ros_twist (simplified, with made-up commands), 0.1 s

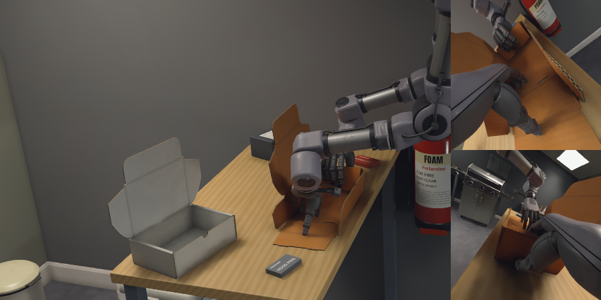R 331 -110 880, -2 52 -86, 36 80 48, 38, tips 14 18 125, 23 71 126, 5 71 125, -13 69 122, -34 73 109. L 405 119 866, 19 -3 -98, 6 100 -2, 93, tips 13 8 124, 26 -101 124, 5 -98 125, -16 -100 122, -38 -96 106. Base. Camera 166 1709 1665, 26 -91 -34, -97 -23 -11

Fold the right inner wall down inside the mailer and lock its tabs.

right_twist: {linear: {x: -0.007, y: -0.006, z: -0.007}, angular: {x: -0.06, y: 0.02, z: 0.01}}
right_gripper: {position: 0.023}
right_thumb: {thumb_x: -0.001, thumb_y: -0.011, thumb_z: 0.001}
right_index: {index_x: 0.001, index_y: -0.017, index_z: 0.000}
right_middle: {middle_x: 0.000, middle_y: -0.020, middle_z: 0.000}
right_ring: {ring_x: 0.000, ring_y: 0.000, ring_z: 0.000}
right_little: {little_x: 0.000, little_y: 0.024, little_z: 0.006}
left_twist: {linear: {x: 0.000, y: 0.000, z: 0.000}, angular: {x: 0.00, y: 0.00, z: 0.00}}
left_gripper: {position: 0.077}
left_thumb: {thumb_x: 0.000, thumb_y: 0.000, thumb_z: 0.000}
left_index: {index_x: 0.000, index_y: 0.000, index_z: 0.000}
left_middle: {middle_x: 0.000, middle_y: 0.000, middle_z: 0.000}
left_ring: {ring_x: 0.000, ring_y: 0.000, ring_z: 0.000}
left_little: {little_x: 0.000, little_y: 0.000, little_z: 0.000}
cmd_vel: {linear: {x: 0.000, y: 0.000}, angular: {z: 0.00}}
